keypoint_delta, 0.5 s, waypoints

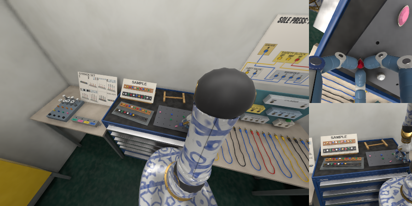R 235 628 334, 0 100 0, 15 0 99, 13, tips 0 -14 133, 13 7 133, -13 8 133. Base. Camera 1605, 0 74 67, 100 0 0

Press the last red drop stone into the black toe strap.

R500500500502500513498500487t500502499i496498499m505498500 B500500500
